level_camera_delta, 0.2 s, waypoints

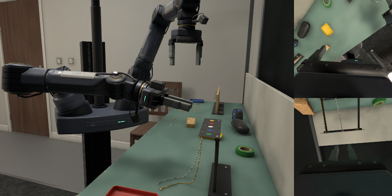R 112 123 584, 92 21 -34, 34 0 94, 29. L 149 6 840, 0 100 0, -91 0 -42, 110. Camera 328, 0 17 99, 100 0 0

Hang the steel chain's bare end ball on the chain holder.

R487485506500500500533 L500499500500500500500
